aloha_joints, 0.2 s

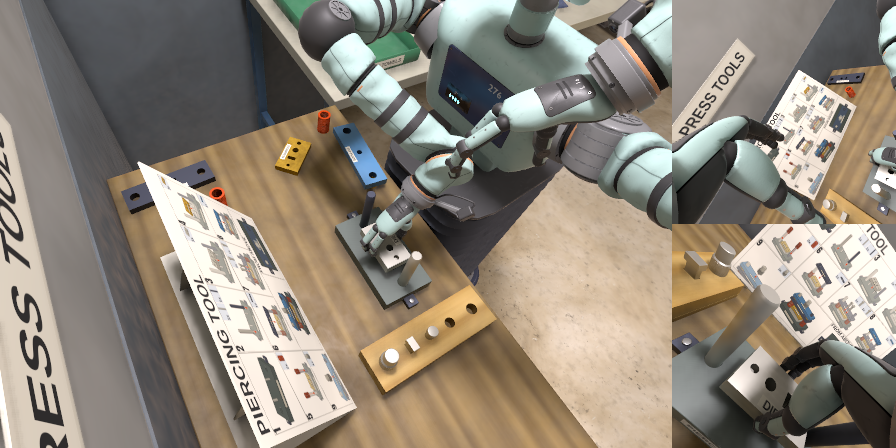R joints 115 14 -92 108 99 -105 160, 386 107 65, -1 1 -100, 100 -9 -1, 49, tips 12 7 105, 20 69 105, 5 69 105. L joints 114 84 -45 109 149 -117 73, 399 213 420, 0 0 -100, -89 46 0, 81, tips 13 10 103, 18 -89 104, 3 -90 105. Torso joints 214. Base. Camera 732 335 741, -36 -39 -85, -82 57 9
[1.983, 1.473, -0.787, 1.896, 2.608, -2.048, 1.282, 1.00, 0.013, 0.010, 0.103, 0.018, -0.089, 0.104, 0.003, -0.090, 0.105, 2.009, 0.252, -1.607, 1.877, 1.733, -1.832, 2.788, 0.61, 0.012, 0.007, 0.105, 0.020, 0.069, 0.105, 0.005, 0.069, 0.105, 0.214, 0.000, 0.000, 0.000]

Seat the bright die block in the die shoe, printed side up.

[1.982, 1.474, -0.787, 1.897, 2.608, -2.047, 1.283, 1.00, 0.013, 0.010, 0.103, 0.018, -0.089, 0.104, 0.003, -0.090, 0.105, 2.002, 0.247, -1.613, 1.875, 1.725, -1.829, 2.791, 0.43, 0.014, 0.034, 0.101, 0.019, 0.056, 0.103, 0.005, 0.056, 0.102, 0.214, 0.000, 0.000, 0.000]
